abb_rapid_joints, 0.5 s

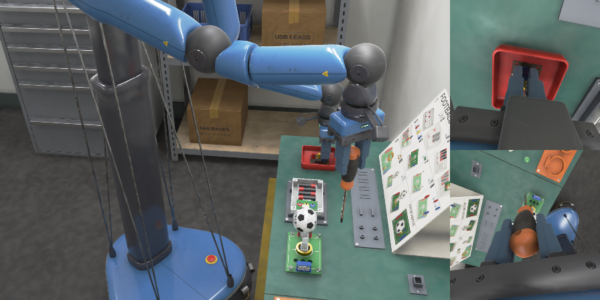R joints -17 65 38 0 -102 -142, 714 -20 386, 0 0 -100, -36 -93 0, 33. L joints 27 2 79 0 -81 9, 405 379 30, 0 1 -100, 57 -82 0, 10. Torso joints 832. Base. Camera 1123 -775 1045, -57 56 -60, 72 70 -3
T_ROB_R: MoveAbsJ [-17.2,65.0,37.6,-0.3,-102.4,-141.5], vmax, fine, tool0;
T_ROB_R: g_MoveTo 33.2;
T_ROB_L: MoveAbsJ [26.5,2.5,79.3,-0.2,-81.5,8.5], vmax, fine, tool0;
T_ROB_L: g_MoveTo 9.7;
Set_torso [832.0];
Set_base [0.0,0.0,0.0];

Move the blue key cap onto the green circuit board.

T_ROB_R: MoveAbsJ [-17.2,64.9,37.9,-0.2,-102.6,-141.5], vmax, fine, tool0;
T_ROB_R: g_MoveTo 0.0;
T_ROB_L: MoveAbsJ [25.6,1.7,83.8,-0.3,-85.1,9.5], vmax, fine, tool0;
T_ROB_L: g_MoveTo 7.2;
Set_base [0.0,0.1,0.0];
